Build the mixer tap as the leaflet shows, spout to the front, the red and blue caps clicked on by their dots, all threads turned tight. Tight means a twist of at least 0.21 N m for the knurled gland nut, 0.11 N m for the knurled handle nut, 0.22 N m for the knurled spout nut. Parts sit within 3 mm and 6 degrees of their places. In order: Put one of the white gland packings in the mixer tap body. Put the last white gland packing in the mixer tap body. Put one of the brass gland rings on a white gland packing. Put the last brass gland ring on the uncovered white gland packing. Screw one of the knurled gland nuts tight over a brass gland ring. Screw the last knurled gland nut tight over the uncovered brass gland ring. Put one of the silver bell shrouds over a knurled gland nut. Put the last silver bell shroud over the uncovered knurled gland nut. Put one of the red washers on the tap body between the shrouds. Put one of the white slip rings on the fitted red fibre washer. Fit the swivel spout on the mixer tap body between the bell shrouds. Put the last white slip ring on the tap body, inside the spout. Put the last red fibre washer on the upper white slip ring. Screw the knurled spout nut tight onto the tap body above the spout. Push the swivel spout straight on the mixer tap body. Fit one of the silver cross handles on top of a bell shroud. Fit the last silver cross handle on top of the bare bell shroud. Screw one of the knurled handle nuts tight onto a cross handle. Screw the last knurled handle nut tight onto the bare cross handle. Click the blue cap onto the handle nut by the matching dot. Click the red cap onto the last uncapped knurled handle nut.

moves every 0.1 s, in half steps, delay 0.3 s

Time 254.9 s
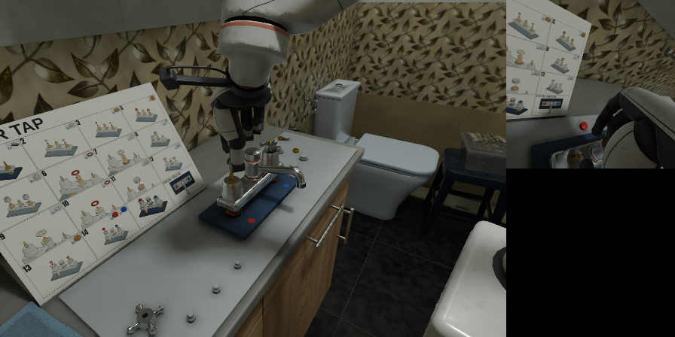C531 R484571373500600502475498597025t523534655i523599656m508562605r486557594l470556585e588462322

R459530416
R463534415
R464536417
R464540417
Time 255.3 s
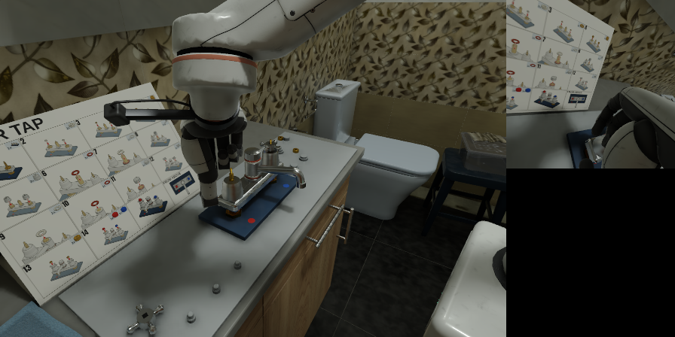C531 R474577354500600502475498597025t523534655i523599656m508562605r486557594l470556585e579465319

R466544421498502501500
R469550422498510501500
R470554425496516502500
R473554431496520502500
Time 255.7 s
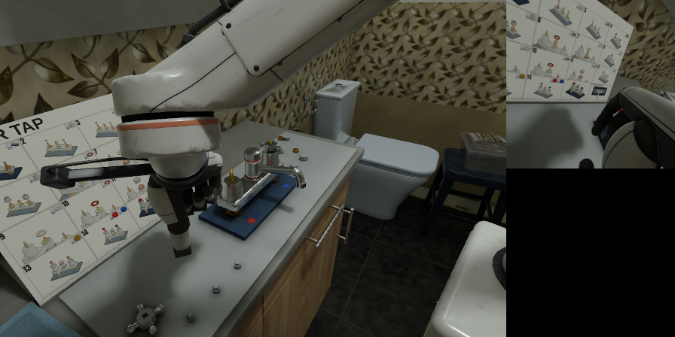C531 R466586336500600502476498597025t523534655i523599656m508562605r486557594l470556585e568470313

R477550442498522501500
R481542454498522501500
R488532468498520501500
R494522480498516501500
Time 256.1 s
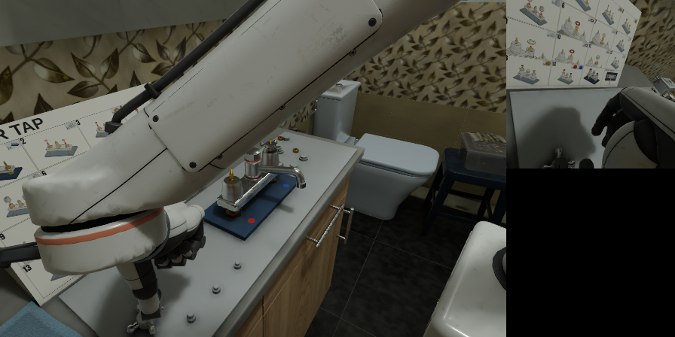C531 R459598320500600502491498600025t523534655i523599656m508562605r486557594l470556585e555481305

R497512490498512501500
R498504496
hold
hold
